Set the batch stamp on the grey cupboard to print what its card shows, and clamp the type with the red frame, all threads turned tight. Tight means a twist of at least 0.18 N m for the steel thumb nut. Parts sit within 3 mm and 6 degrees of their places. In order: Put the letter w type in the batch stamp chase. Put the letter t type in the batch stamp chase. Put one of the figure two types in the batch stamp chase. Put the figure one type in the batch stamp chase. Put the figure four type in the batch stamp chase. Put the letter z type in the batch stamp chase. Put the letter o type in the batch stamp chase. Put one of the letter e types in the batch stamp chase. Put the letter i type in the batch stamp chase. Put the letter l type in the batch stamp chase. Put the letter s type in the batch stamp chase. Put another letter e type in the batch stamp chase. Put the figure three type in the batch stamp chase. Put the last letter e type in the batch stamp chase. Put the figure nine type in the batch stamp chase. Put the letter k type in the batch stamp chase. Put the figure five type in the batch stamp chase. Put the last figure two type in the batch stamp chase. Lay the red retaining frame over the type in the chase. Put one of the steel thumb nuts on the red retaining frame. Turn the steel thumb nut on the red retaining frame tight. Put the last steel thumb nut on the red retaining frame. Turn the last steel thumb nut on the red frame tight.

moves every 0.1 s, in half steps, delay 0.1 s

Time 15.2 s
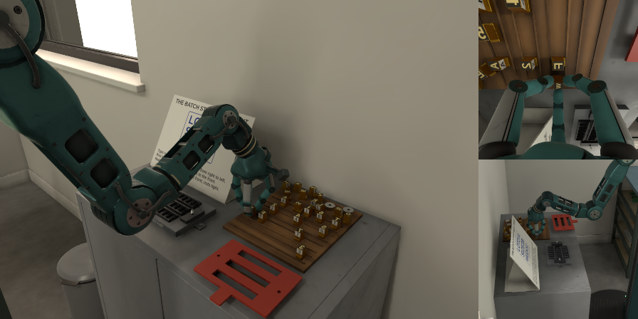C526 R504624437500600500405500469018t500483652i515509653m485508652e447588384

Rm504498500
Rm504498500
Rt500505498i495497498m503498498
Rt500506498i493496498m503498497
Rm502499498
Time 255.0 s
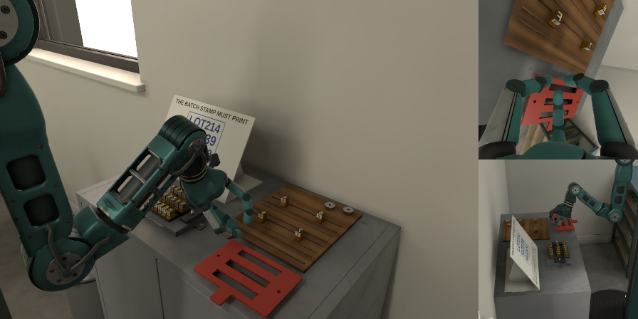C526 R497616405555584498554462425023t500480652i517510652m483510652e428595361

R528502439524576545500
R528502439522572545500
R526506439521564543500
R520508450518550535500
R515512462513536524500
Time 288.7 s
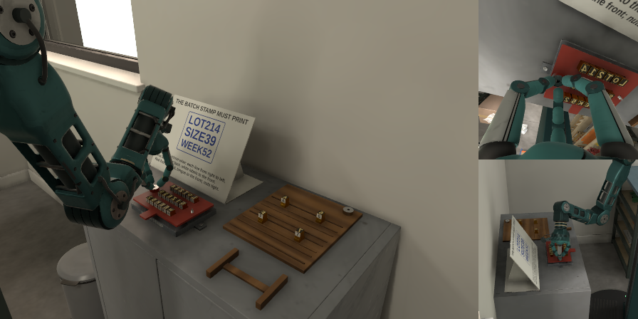C526 R440619459501600499561499421014t500485653i514508653m488507653e434588389

R500508502500428500500
R500516500500480500500
R500514498500542500500m499500500
R500512500500592500500
R500512502500614500500m498501502
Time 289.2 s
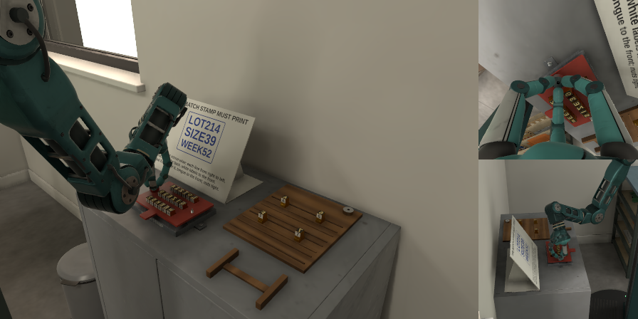C526 R440620459500600500593500462012t500485653i513508653m489506651e437586394

R500512502500620500500m497502502
R500510502500620500500t500501500m497502503
R500510502502614500500
R500502502502574500500m496502503
R500494502502524498500i499500500
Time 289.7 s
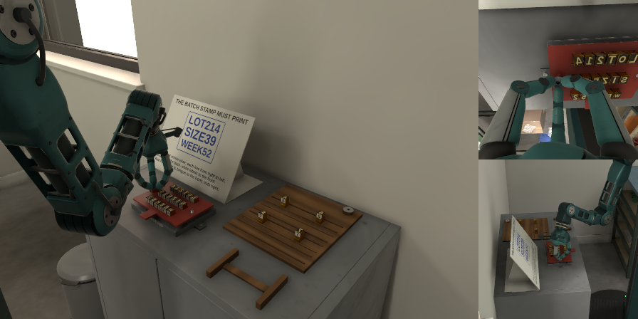C526 R440620459500600499526499404012t500485653i513508652m489506651e431591384

R502494502500462498500m495503503
R500496500500412500500m497502502
R502498500502388500500m501500499
R502498500502384500500
R502498502500382500500
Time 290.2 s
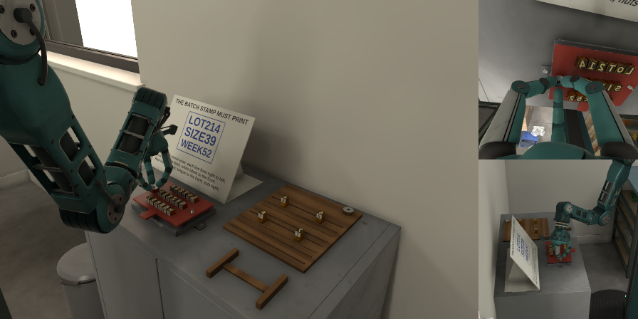C526 R440619459500600499553499415014t500486652i513507652m485509654e433589387

R500500502500390502500m501499499
R500508502500430502500
R500516502500480500500
R500514500500542500500
R500510498500590500500t500499500
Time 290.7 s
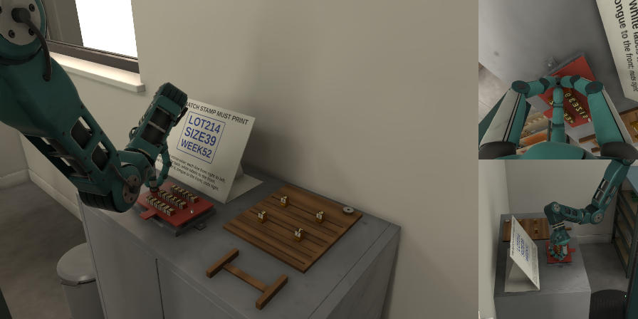C526 R440620459500600500596500472013t500486652i512507652m487508652e437585396

R500510498500616500500i501501500
R500510498500620500500
R500510498500620500500i501501501m501500501
R500508500500612500500
R500500500502574500500
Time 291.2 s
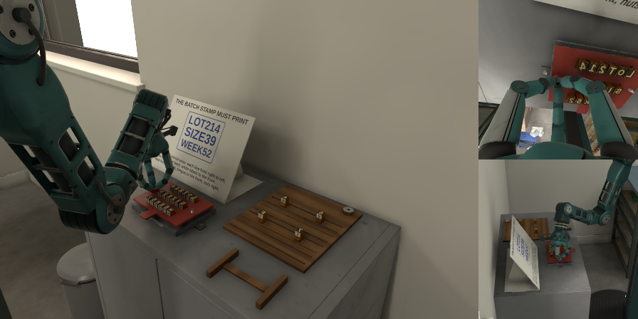C526 R440620459500600500545500411013t500485652i513507652m487507652e432590385

R500492502502524500500
R500492502500462500500
R502494502500412500500
R502498500500388500500
R502500500502384500500
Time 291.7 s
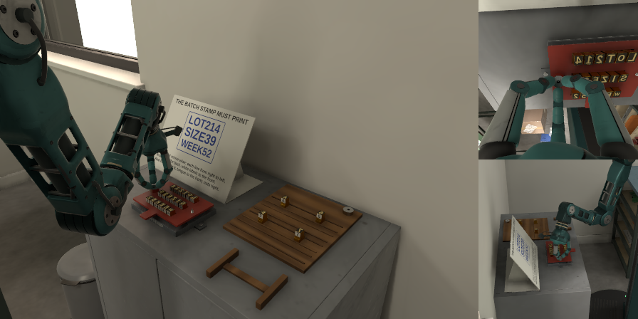C526 R440619459500600499525499403013t500485652i513508653m487507653e432590386

R500500500502382500500i499500500
R500500502500390500500
R500498502500430502500
R500498502500472502500
hold
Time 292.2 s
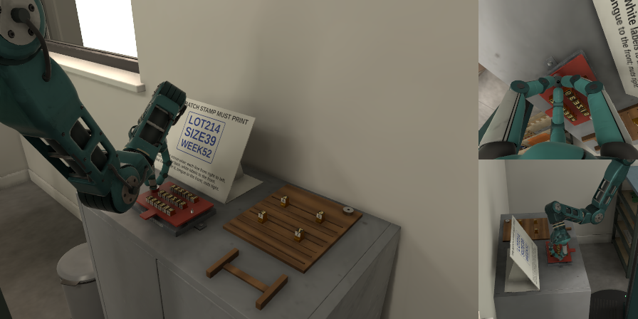C526 R440619459500600500596500471013t500485652i513507653m488507653e437585396

hold
R500510498
R500518500500510500500
R500516500500548500500
R500512500500590500500
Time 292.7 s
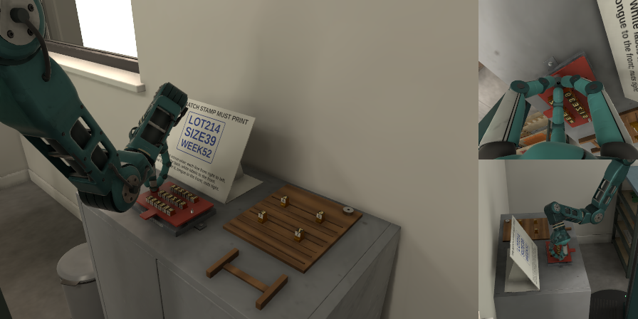C526 R440620459500600500596500471013t500485652i512507653m487507653e437585395

R500512500500612500500
R500512500500618500500
R500510500500618500500i501501500
R500510500500612500500
R500502500500572500500
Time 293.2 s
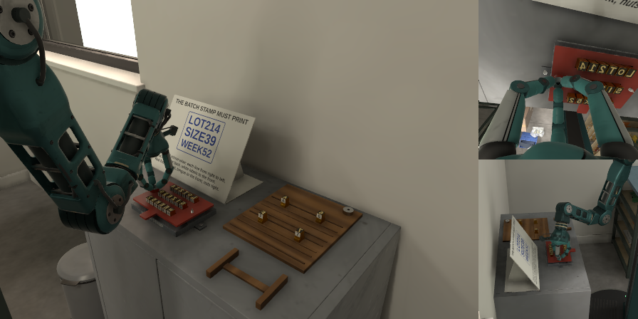C526 R440620459500600500535500406013t500485652i512507652m487507652e432590385

R500494500500522500500
R500492502500460500500t500501500m499501500
R502494500500412500500
R502498500502388500500
R500498500502384500500
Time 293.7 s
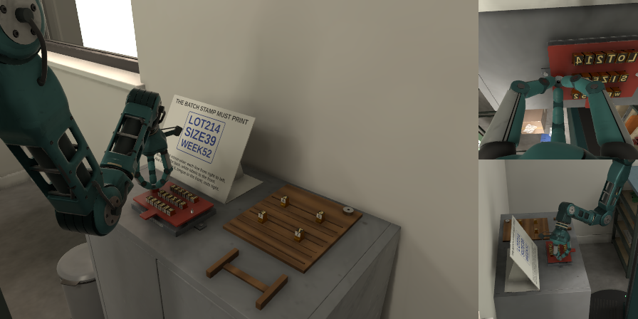C526 R440619459500600499535499406013t500485652i513508652m487507652e432590385

R500498502500382500500
R502500502500390500500
R500510502500430502500
R500516500500480502500
R500514498500542500500
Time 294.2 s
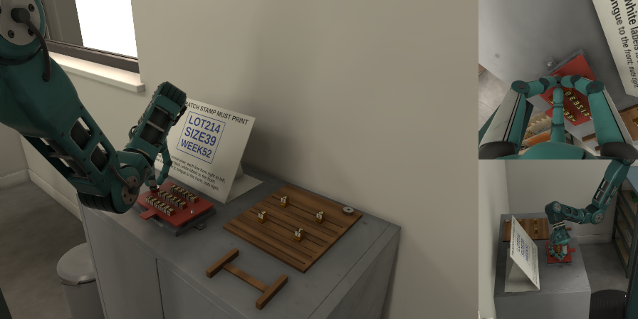C526 R440619459500600500595500468013t500486652i513508652m487508652e437585395

R500510498500590500500t500499500
R500510500500616500500i500500501m500500501
R500510500500620500500m500500501
R500510500500620500500
R500508500500612500500
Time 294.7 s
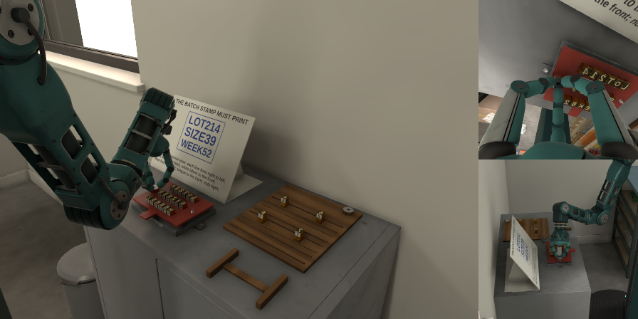C526 R440620459500600500555500416013t500485652i513507652m487507652e433589387

R500500500500574500500
R500492500502524500500m500500501
R500492502502462500500
R500494500500414498500
R500498500500388500500
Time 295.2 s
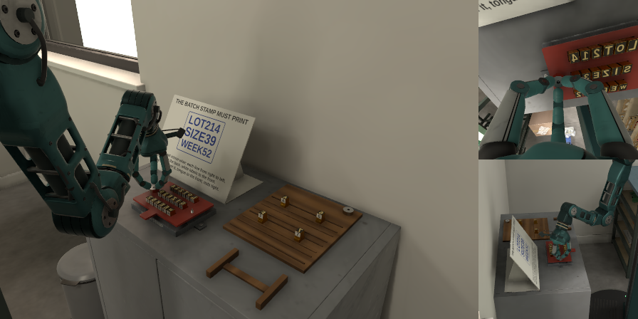C526 R440619459500600500517500401014t500485652i513508653m487508653e431591384

R502500500500382500500m500500499
R502500502502384500500
R502500502502390502500
R500508502500428502500
R500516502500480500500
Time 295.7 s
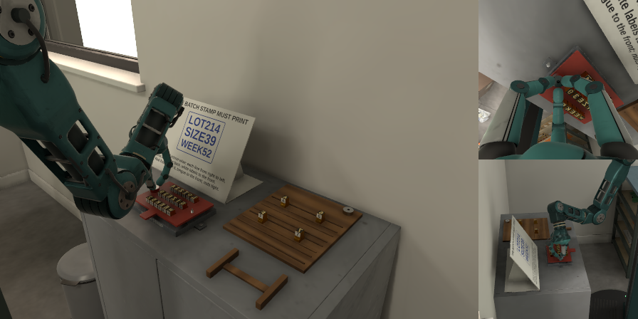C526 R440619459500600500592500461013t500485652i513508653m487507652e437586394

R500514500500542500500
R500512500500590500500m500500501
R500512500500616500500i500500499m499500502
R498510502500620500500t500501500
R498510502500620500500m498501503
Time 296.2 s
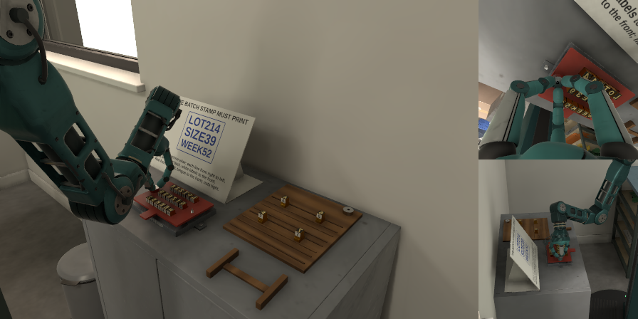C526 R441620459500600500571500429013t500485652i513508653m488507651e435588389

R500510502502612500500
R499502504502574498500
R499494504502524498500m497502503
R499494504502462500500
R502496502500414500500m499501500
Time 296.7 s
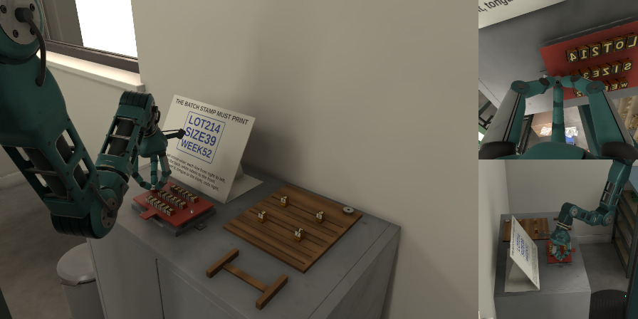C526 R440620458500600499506499400012t500485652i513508652m489507652e430591384

R502498500500388500500m501500499
R502498500502384500500
R502498500502382500500
R500498502500392500500
R500500502500430502500
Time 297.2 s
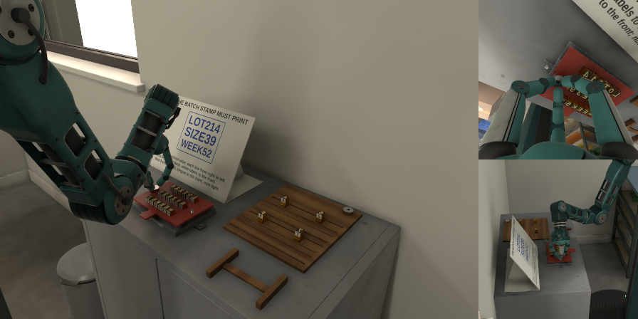C526 R440619459501600500583499445013t500486652i513508652m487508653e436587392

R500500502500472502500
hold
hold
R500510498
R500518500500508500500
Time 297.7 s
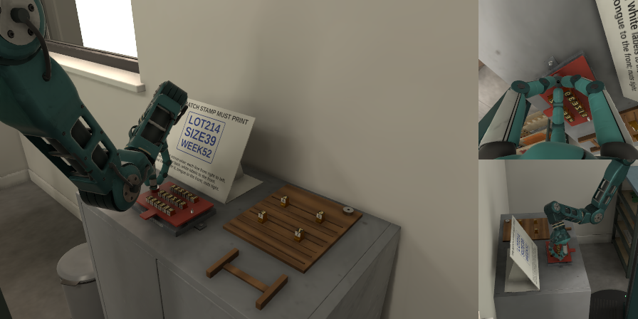C526 R440619459500600500596500473013t500486652i513508652m487508653e438585396

R500516500500546500500
R500510500500590500500
R500510500500614500500t500499500i500500501
R500510500500618500500
R500510500500620500500
